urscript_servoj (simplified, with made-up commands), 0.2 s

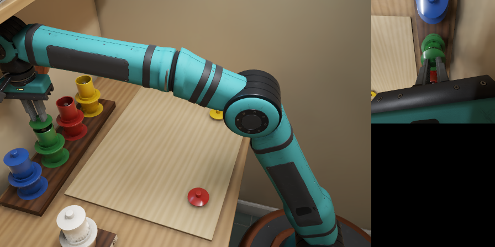R joints -25 23 60 0 97 85, 805 343 189, 0 0 -100, 87 50 -1, 15. Camera 125 653 768, 41 -60 -69, -83 -56 0
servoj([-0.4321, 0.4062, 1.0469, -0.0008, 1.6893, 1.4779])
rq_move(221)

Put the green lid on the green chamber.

servoj([-0.4323, 0.4020, 1.0674, -0.0009, 1.6730, 1.4781])
rq_move(235)
